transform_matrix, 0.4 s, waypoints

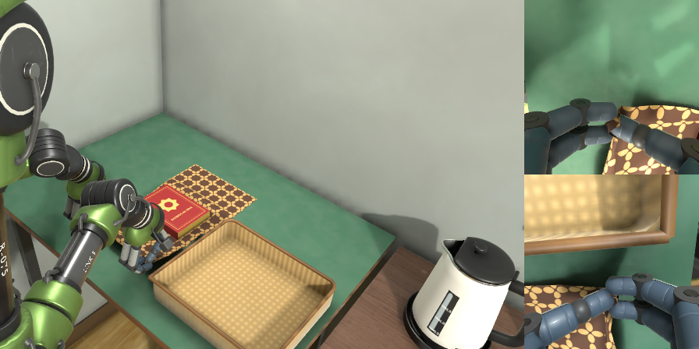R 365 -95 30, 0 0 -100, -100 -1 0, 0, tips 0 -7 129, 12 4 131, -12 4 131. L 368 100 31, 0 0 -100, 100 1 0, 0, tips 0 6 130, 12 -4 131, -12 -5 131. Base. Camera -72 -659 806, 67 45 -59, 62 -78 10
right matrix: 0.013 -1.000 0.000 0.365 -1.000 -0.013 0.002 -0.095 -0.002 0.000 -1.000 0.030; gripper: 0.000; thumb: 0.000 -0.007 0.129; index: 0.012 0.004 0.131; middle: -0.012 0.004 0.131
left matrix: -0.009 1.000 0.003 0.368 1.000 0.009 -0.001 0.100 -0.001 0.003 -1.000 0.031; gripper: 0.000; thumb: 0.000 0.006 0.130; index: 0.012 -0.004 0.131; middle: -0.012 -0.005 0.131
base: 0.000 0.000 0.000

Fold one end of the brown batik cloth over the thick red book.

right matrix: 0.012 -1.000 0.000 0.388 -1.000 -0.012 0.001 -0.096 -0.001 0.000 -1.000 0.067; thumb: 0.000 0.003 0.124; index: 0.012 -0.003 0.127; middle: -0.012 -0.003 0.127
left matrix: -0.009 1.000 0.007 0.390 1.000 0.009 0.000 0.102 0.000 0.007 -1.000 0.064; thumb: 0.000 -0.003 0.123; index: 0.012 0.003 0.126; middle: -0.012 0.003 0.126
